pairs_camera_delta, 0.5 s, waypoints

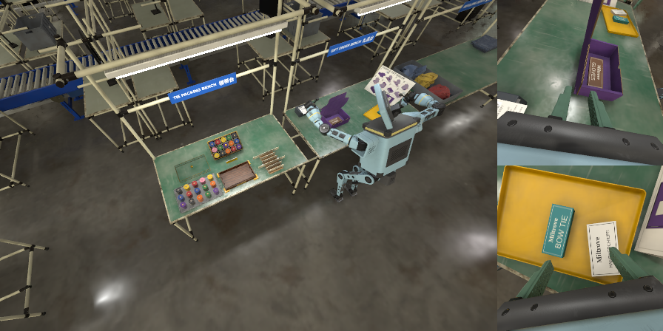R 1633 -644 2248, -28 36 89, 47 -76 45, 98. L 743 -588 2127, 72 4 69, 43 75 -49, 30. Base. Camera 2548, -4 -52 -85

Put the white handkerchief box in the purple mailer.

R: position x=+68 y=-9 z=+5 rotation rx=+0.2 ry=+3.5 rz=+6.2 | L: position x=+0 y=+0 z=+0 rotation rx=-0.6 ry=-0.4 rz=-0.6 | base forward=+0 left=+0 turn_left=-0.1
